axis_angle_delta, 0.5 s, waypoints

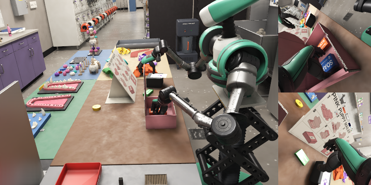R 454 -325 962, 0 -34 -94, 99 -16 6, 66, tips 15 6 124, 21 87 125, 4 88 125, -12 87 122, -27 90 109. L 394 56 830, 28 0 -96, 0 100 0, 77, tips 15 0 124, 21 -92 126, 4 -92 125, -12 -92 121, -27 -94 107. Base. Camera 427 1185 1476, 5 -91 -40, -100 -3 -5

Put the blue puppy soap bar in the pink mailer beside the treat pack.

right position: 0.0 0.0 0.0; thumb: 0.0 0.0 0.0; index: 0.0 0.0 0.0; middle: 0.0 0.0 0.0; ring: 0.0 0.0 0.0; little: 0.0 0.0 0.0
left position: 0.1 5.1 0.1; gripper: 7.9; thumb: 0.0 0.2 0.0; index: 0.0 0.0 0.0; middle: 0.0 0.0 0.0; ring: 0.0 0.0 0.0; little: 0.0 0.0 0.0
base: 0.0 0.0 0.0
